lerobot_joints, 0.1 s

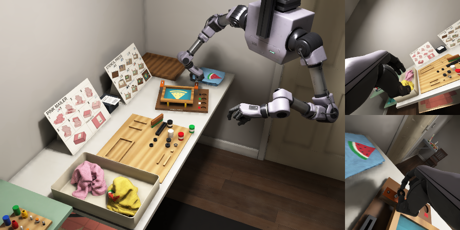R joints -42 58 80 84 -77 -160, 18 -581 107, 0 0 -100, -74 67 0, 9, tips 15 28 109, 22 59 110, 5 45 64, -12 42 58, -28 39 52. L joints -9 30 136 64 -57 -25, 434 181 411, 35 -41 -84, -54 65 -54, 40, tips 15 -19 124, 23 -74 126, 5 -74 125, -11 -40 66, -27 -38 59. Torso joints 763. Base. Camera 1511 1119 1450, -49 -65 -59, -80 60 1
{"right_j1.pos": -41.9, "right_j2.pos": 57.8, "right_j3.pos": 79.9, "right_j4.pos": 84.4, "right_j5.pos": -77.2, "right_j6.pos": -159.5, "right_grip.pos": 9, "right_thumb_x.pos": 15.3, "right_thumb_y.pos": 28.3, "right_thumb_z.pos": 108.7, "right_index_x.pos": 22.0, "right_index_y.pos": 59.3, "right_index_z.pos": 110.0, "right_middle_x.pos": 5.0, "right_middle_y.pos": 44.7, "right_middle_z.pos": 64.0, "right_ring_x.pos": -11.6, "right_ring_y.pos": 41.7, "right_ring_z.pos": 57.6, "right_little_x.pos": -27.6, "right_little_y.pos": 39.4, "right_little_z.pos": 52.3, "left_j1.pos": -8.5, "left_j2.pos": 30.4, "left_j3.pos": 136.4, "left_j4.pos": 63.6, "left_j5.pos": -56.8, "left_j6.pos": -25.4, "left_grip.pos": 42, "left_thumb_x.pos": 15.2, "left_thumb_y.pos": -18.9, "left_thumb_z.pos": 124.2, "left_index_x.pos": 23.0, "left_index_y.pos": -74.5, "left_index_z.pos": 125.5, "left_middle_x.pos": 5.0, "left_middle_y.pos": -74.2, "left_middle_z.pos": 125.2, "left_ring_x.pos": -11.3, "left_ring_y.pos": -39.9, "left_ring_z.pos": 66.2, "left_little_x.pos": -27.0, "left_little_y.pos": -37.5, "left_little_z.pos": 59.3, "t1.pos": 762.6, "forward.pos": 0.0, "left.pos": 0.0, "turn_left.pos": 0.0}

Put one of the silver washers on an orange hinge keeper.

{"right_j1.pos": -39.7, "right_j2.pos": 55.7, "right_j3.pos": 78.0, "right_j4.pos": 82.1, "right_j5.pos": -78.5, "right_j6.pos": -160.3, "right_grip.pos": 0, "right_thumb_x.pos": 15.7, "right_thumb_y.pos": 33.4, "right_thumb_z.pos": 107.2, "right_index_x.pos": 22.0, "right_index_y.pos": 54.8, "right_index_z.pos": 108.2, "right_middle_x.pos": 5.0, "right_middle_y.pos": 44.8, "right_middle_z.pos": 63.9, "right_ring_x.pos": -11.4, "right_ring_y.pos": 41.0, "right_ring_z.pos": 58.4, "right_little_x.pos": -27.2, "right_little_y.pos": 38.7, "right_little_z.pos": 52.9, "left_j1.pos": -8.5, "left_j2.pos": 30.3, "left_j3.pos": 136.4, "left_j4.pos": 63.6, "left_j5.pos": -56.8, "left_j6.pos": -25.5, "left_grip.pos": 42, "left_thumb_x.pos": 15.2, "left_thumb_y.pos": -19.7, "left_thumb_z.pos": 124.5, "left_index_x.pos": 23.4, "left_index_y.pos": -73.8, "left_index_z.pos": 125.6, "left_middle_x.pos": 5.0, "left_middle_y.pos": -74.0, "left_middle_z.pos": 125.2, "left_ring_x.pos": -11.5, "left_ring_y.pos": -40.2, "left_ring_z.pos": 66.0, "left_little_x.pos": -27.3, "left_little_y.pos": -37.7, "left_little_z.pos": 59.0, "t1.pos": 762.7, "forward.pos": 0.0, "left.pos": 0.1, "turn_left.pos": 0.0}
